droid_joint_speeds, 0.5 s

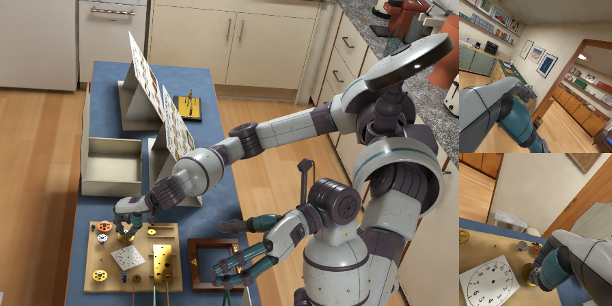R joints 64 14 -69 85 14 -88 79, 762 66 45, 5 -2 -100, 95 -31 6, 0, tips 21 44 153, 25 71 155, 9 54 82. L joints 29 52 42 135 25 -104 91, 470 636 610, 90 3 -44, -2 -99 -11, 119, tips 21 14 152, 30 -130 154, 6 -130 154. Torso joints 551. Base. Camera 520 1418 1396, -3 -81 -58, -99 -7 15

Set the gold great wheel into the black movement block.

[0.05, 0.03, 0.04, 0.18, 0.05, -0.18, -0.01, 1.00, 0.000, 0.000, 0.000, 0.000, 0.000, 0.000, 0.000, 0.002, -0.003, 0.00, 0.00, 0.00, 0.00, 0.00, 0.00, 0.00, 0.00, 0.000, 0.000, 0.000, 0.000, 0.000, 0.000, 0.000, 0.000, 0.000, -0.001, 0.000, 0.000, 0.000]
